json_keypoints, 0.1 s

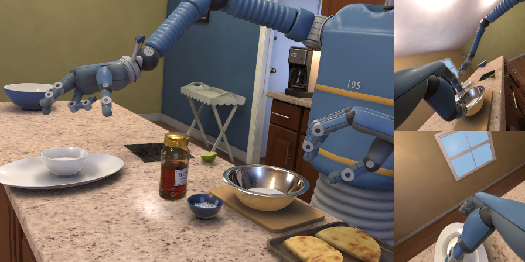R 1013 -262 1095, 52 65 -56, 78 -63 0, 154, tips 26 -16 197, 42 166 199, 11 166 200, -19 64 106. L 600 306 1061, 34 -55 -77, -39 66 -64, 49, tips 27 -37 198, 37 -112 200, 7 -112 199, -22 -113 194. Camera 1380 940 1352, -53 -81 -24, -84 53 7
{"right": {"points": [950.6, -339.7, 1162.3, 945.3, -207.9, 1095.1, 1080.5, -316.7, 1095.0], "thumb": [26.3, -16.4, 196.6], "index": [41.8, 165.5, 199.2], "middle": [10.7, 166.4, 199.8], "ring": [-18.5, 64.5, 106.4]}, "left": {"points": [559.7, 371.2, 1153.2, 586.6, 328.3, 1039.0, 613.7, 282.9, 1083.3], "thumb": [26.9, -37.3, 197.7], "index": [37.2, -112.0, 199.8], "middle": [6.9, -112.4, 199.4], "ring": [-22.2, -113.1, 193.8]}}

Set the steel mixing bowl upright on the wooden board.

{"right": {"points": [950.6, -339.7, 1162.3, 945.4, -207.9, 1095.1, 1080.5, -316.9, 1095.0], "thumb": [26.2, -16.6, 197.3], "index": [41.8, 165.5, 199.3], "middle": [10.6, 166.6, 199.8], "ring": [-18.5, 64.5, 106.6]}, "left": {"points": [547.9, 390.5, 1182.5, 574.0, 347.2, 1068.2, 601.3, 301.5, 1112.9], "thumb": [26.7, -37.5, 197.7], "index": [37.1, -112.1, 199.8], "middle": [6.9, -112.5, 199.5], "ring": [-22.2, -112.7, 193.6]}}
